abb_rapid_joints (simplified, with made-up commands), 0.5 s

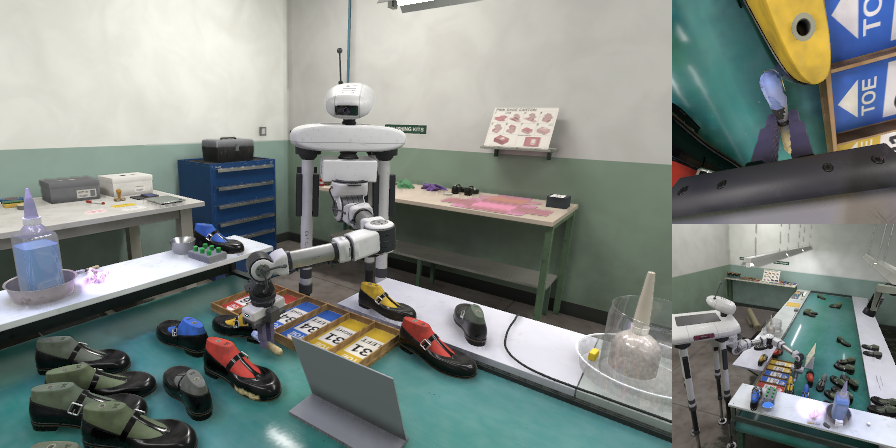R joints -14 89 96 88 89 87 61, 718 -271 732, -6 5 -100, -70 71 8, 14. Torso joints 526. Base. Camera 1774 -180 1326, -97 8 -24, 8 100 2
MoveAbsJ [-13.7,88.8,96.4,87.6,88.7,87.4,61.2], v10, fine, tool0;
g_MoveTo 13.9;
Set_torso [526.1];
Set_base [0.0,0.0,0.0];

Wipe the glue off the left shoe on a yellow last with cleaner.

MoveAbsJ [-5.4,89.5,92.2,79.0,85.9,86.3,54.5], v200, fine, tool0;
g_MoveTo 0.4;
Set_base [-0.1,0.1,0.0];
